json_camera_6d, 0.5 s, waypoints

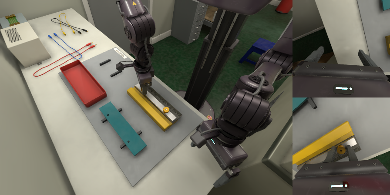R -13 -42 657, 1 60 80, -25 -78 58, 35. L 173 186 414, -11 77 62, -27 -63 73, 110. Base. Camera 554, -1 -60 -80
{"right": {"position": [-0.013, -0.042, 0.657], "rotation": [-0.968, 0.208, -0.139, -0.250, -0.776, 0.579], "gripper": 0.035}, "left": {"position": [0.173, 0.186, 0.414], "rotation": [-0.956, 0.093, -0.278, -0.273, -0.626, 0.730], "gripper": 0.110}, "base": [0.000, 0.000, 0.000]}

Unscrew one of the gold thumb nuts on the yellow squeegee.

{"right": {"position": [-0.013, -0.043, 0.655], "rotation": [-0.886, -0.368, 0.281, 0.463, -0.714, 0.525], "gripper": 0.035}, "left": {"position": [0.173, 0.185, 0.414], "rotation": [-0.956, 0.093, -0.278, -0.273, -0.626, 0.731], "gripper": 0.110}, "base": [0.000, 0.000, 0.000]}
